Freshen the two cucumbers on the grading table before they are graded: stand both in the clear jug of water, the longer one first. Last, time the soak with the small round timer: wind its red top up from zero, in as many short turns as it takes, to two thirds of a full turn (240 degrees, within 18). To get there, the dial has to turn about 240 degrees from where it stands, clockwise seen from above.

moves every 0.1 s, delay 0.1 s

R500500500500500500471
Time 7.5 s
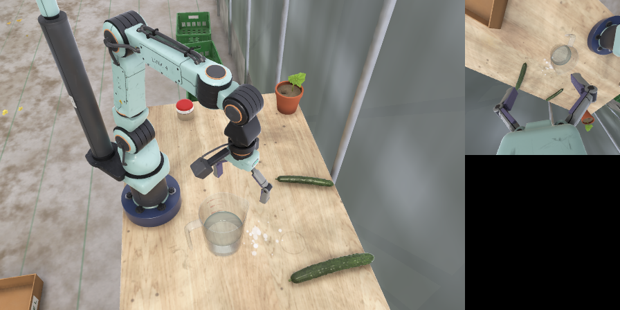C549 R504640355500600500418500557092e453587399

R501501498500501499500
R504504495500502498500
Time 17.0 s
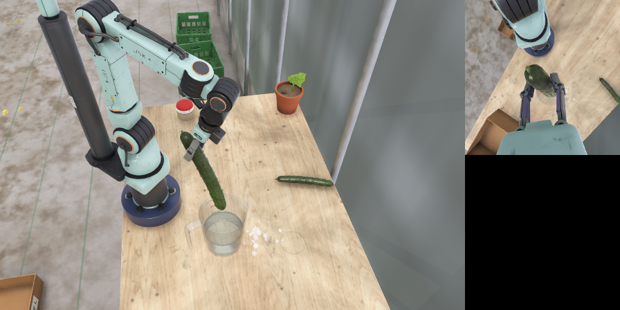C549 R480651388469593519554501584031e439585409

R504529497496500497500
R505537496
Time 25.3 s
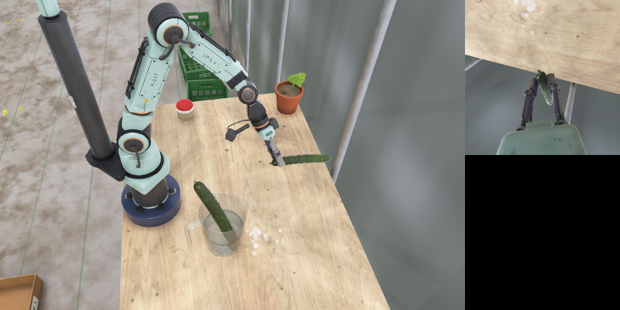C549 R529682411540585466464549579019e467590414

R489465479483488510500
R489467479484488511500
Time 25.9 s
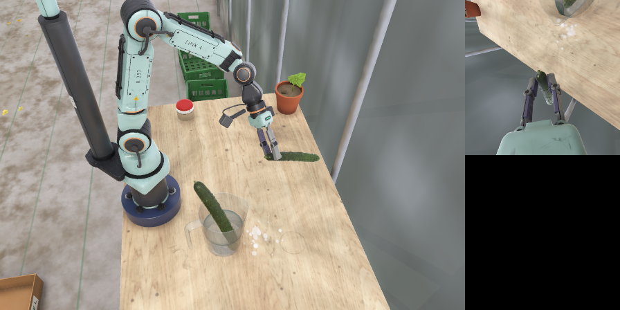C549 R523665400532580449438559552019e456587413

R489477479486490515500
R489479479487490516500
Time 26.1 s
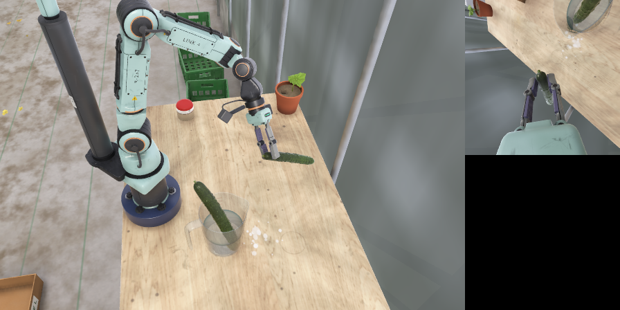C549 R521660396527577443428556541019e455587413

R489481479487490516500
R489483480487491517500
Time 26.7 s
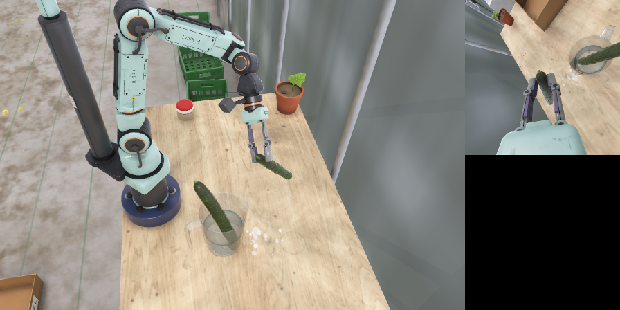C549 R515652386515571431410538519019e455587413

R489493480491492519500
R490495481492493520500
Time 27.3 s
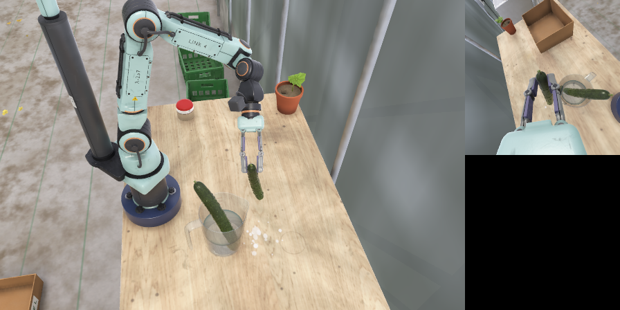C549 R510650375501563422400504503019e458587413

R490503481495495521500
R490504483496496520500
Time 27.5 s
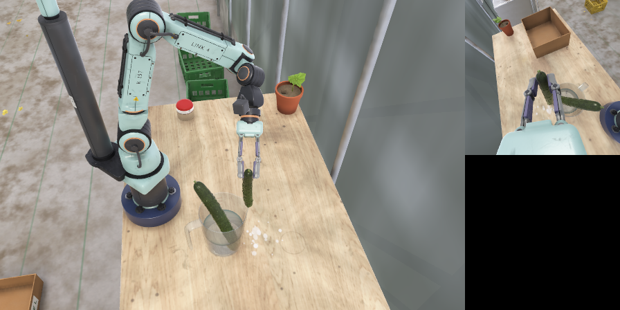C549 R508651372495560420400491499019e460588413

R491505485496496518500
R493504488497497514500
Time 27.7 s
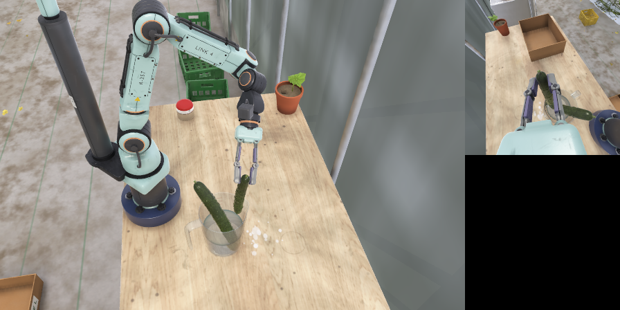C549 R506652368489556418403477497019e463589413

R495504492498498510500
R498502496
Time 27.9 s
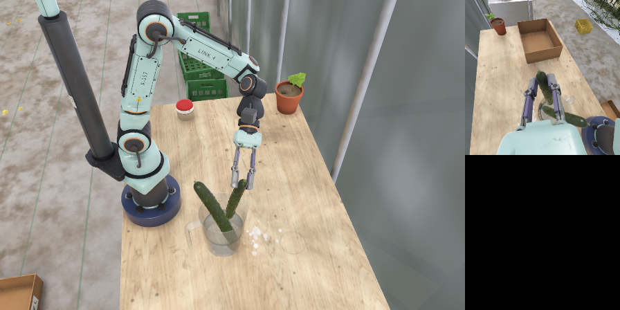C549 R505652367487555417404473496019e464589413

R499501498500499502500
hold
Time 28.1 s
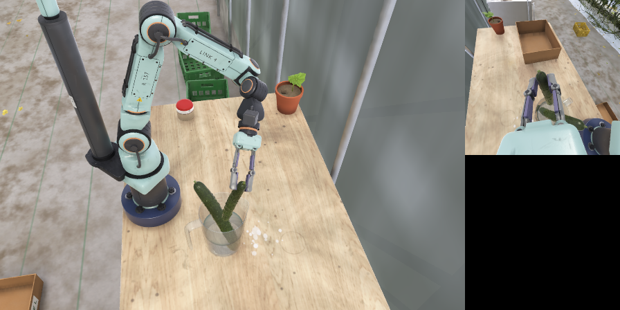C549 R505652367487555417404471496019e465589413

R500500500
hold
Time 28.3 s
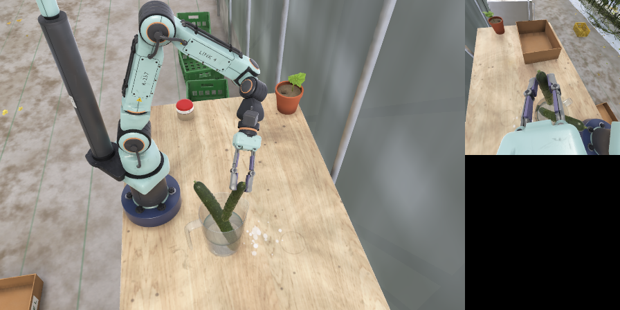C549 R505652367487555417404471495019e464589413

hold
R499505501
R497511501
R494523503e510503498
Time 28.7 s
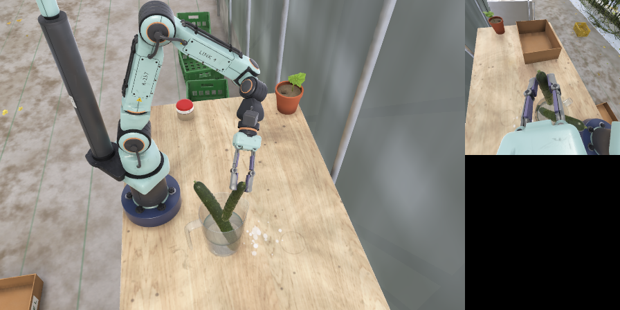C549 R505653367487555417404471496019e465589413

R492533504
R490541505
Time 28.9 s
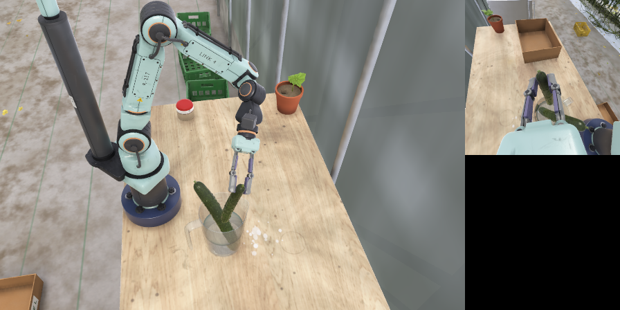C549 R504657367487554417404471496019e467590412

R489545505
R489546505
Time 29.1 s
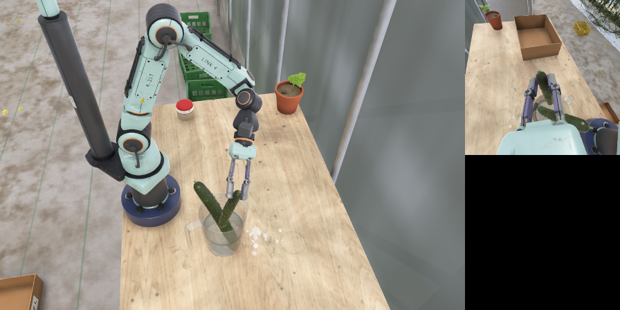C549 R502665368487554417404471496019e471592413

R489546506
R489544506
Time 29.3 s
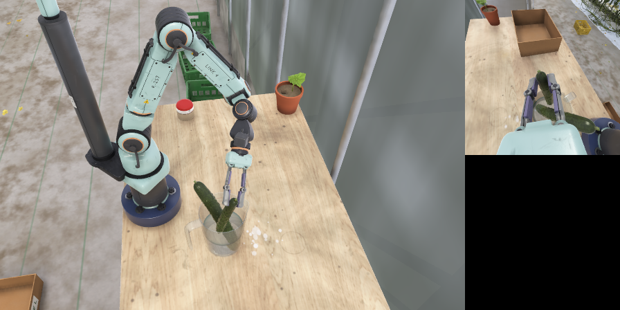C549 R500673369487554417404471496019e476594413

R490540506
R492534505
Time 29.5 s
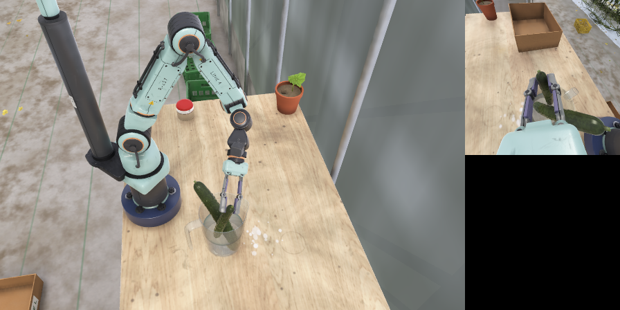C549 R498681370487554417404471495019e482598414

R494527504
R495518502
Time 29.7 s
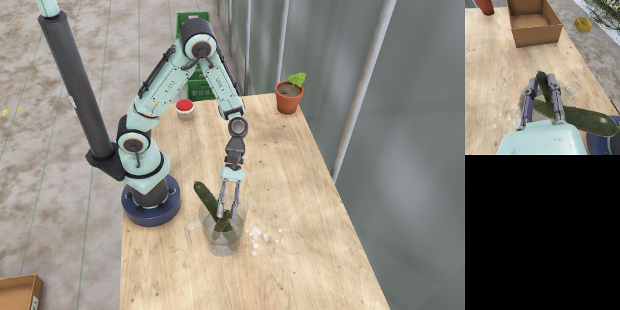C549 R497687371487554417404471496019e486601415

R497511501
hold
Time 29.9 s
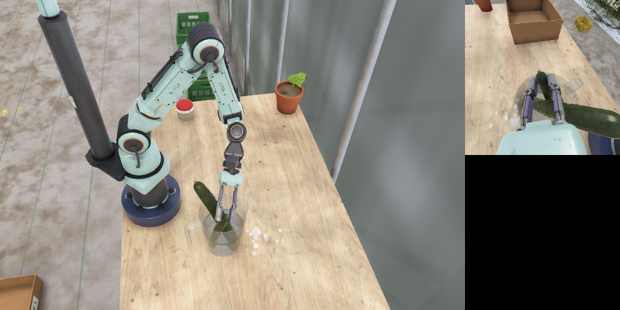C549 R496690371487555417404471496019e488603416

hold
hold
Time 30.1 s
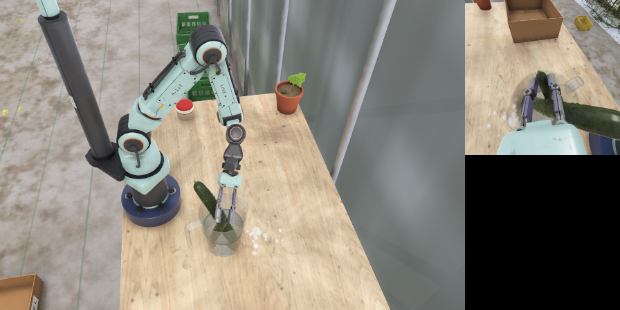C549 R496691371487555417404471495019e488603416

R500501500500500501520
hold
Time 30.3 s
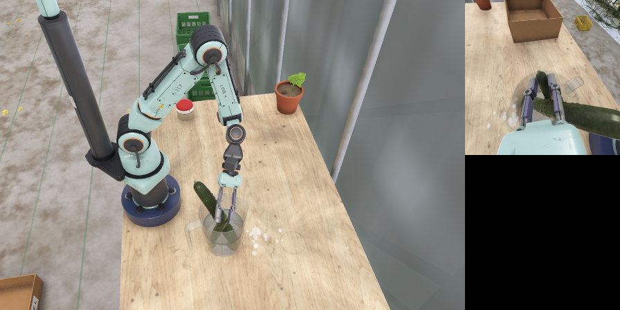C549 R496691371487555417404471495019e488603416

hold
R500500500
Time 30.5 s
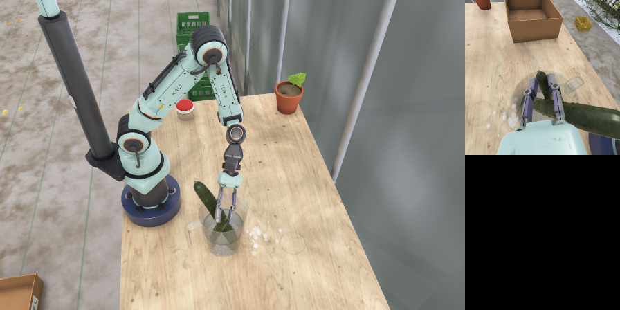C549 R496691371487554417405470495029e488603416

hold
hold
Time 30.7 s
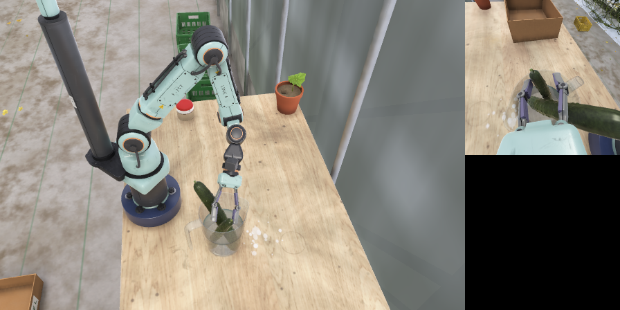C549 R496691371487554417405470495040e488603416

hold
hold
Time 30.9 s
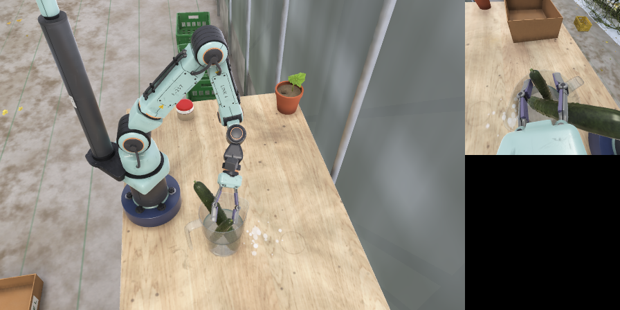C549 R496691371487554417405470495040e488603416

R501497504
R501493508
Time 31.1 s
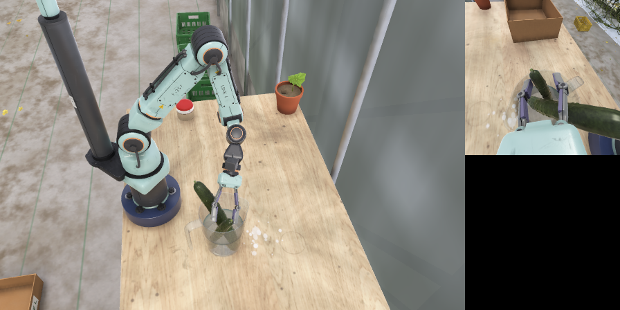C549 R496691371487554417405470495040e488603416

R503487516
R504482522501499499500
